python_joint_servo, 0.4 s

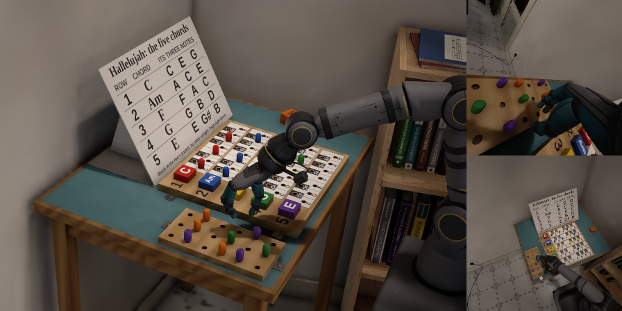R joints 11 8 35 106 5 31 -14, 478 203 71, 0 0 -100, 83 55 0, 26, tips 13 20 104, 20 59 106, 5 58 105. Torso joints 349. Base. Camera 45 1283 918, 34 -78 -52, -90 -43 7
arm.servo_j([0.193, 0.132, 0.610, 1.853, 0.079, 0.547, -0.251])
arm.gripper.move(0.026)
arm.move_thumb(0.013, 0.020, 0.104)
arm.move_index(0.020, 0.059, 0.106)
arm.move_middle(0.005, 0.058, 0.105)
torso.move(0.349)
base.move(0.000, 0.000, 0.000)

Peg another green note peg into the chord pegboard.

arm.servo_j([0.121, 0.244, 0.665, 1.775, -0.086, 0.528, -0.114])
arm.move_index(0.020, 0.058, 0.106)
